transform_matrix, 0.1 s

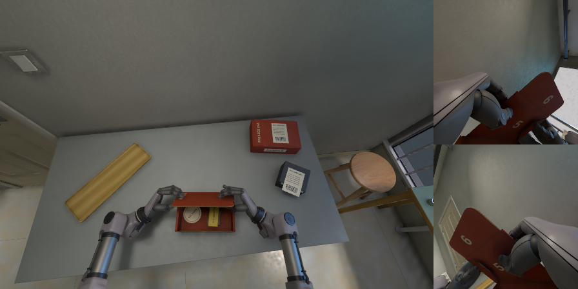R 362 -18 175, 4 100 -8, 89 0 45, 4, tips 16 37 122, 21 56 125, 5 56 125, -12 56 122, -36 84 110. L 363 136 175, 4 -100 -7, -89 -1 -45, 0, tips 17 -41 122, 21 -56 125, 5 -56 125, -12 -61 120, -30 -56 109. Base. Head 0 63. Camera 223 0 905, 45 0 -89, 0 -100 0
right matrix: -0.447 0.894 0.044 0.362 0.088 -0.005 0.996 -0.018 0.890 0.449 -0.077 0.175; gripper: 0.004; thumb: 0.016 0.037 0.122; index: 0.021 0.056 0.125; middle: 0.005 0.056 0.125; ring: -0.012 0.056 0.122; little: -0.036 0.084 0.110
left matrix: -0.449 -0.892 0.043 0.363 -0.081 -0.007 -0.997 0.136 0.890 -0.451 -0.069 0.175; gripper: 0.000; thumb: 0.017 -0.041 0.122; index: 0.021 -0.056 0.125; middle: 0.005 -0.056 0.125; ring: -0.012 -0.061 0.120; little: -0.030 -0.056 0.109
base: 0.000 0.000 0.000
head: -0.001 1.101

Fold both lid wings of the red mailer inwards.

right matrix: -0.442 0.896 0.042 0.362 0.091 -0.002 0.996 -0.015 0.893 0.444 -0.081 0.173; gripper: 0.000; thumb: 0.018 0.060 0.112; index: 0.020 0.041 0.118; middle: 0.005 0.048 0.122; ring: -0.012 0.053 0.120; little: -0.037 0.087 0.109
left matrix: -0.418 -0.908 0.031 0.362 -0.085 0.005 -0.996 0.135 0.904 -0.420 -0.079 0.171; thumb: 0.017 -0.047 0.120; index: 0.021 -0.052 0.124; middle: 0.005 -0.054 0.124; little: -0.031 -0.056 0.109
